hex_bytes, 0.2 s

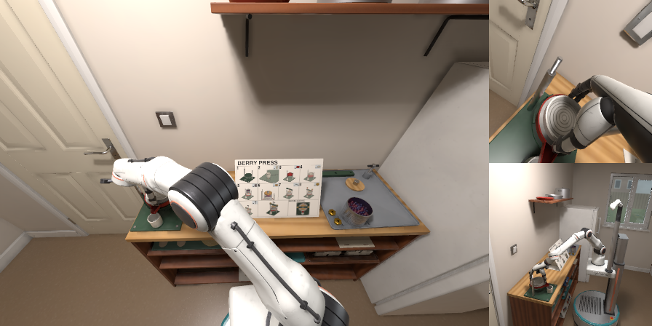R -424 654 549, -1 100 1, -7 -1 100, 115, tips 22 -1 178, 33 136 179, 9 136 178, -15 61 79, -31 60 73. Base. Camera 774, 0 65 76, 100 0 0

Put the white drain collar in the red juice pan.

8007FF836800800800425800800800800800800800800800800800800800800800800800800
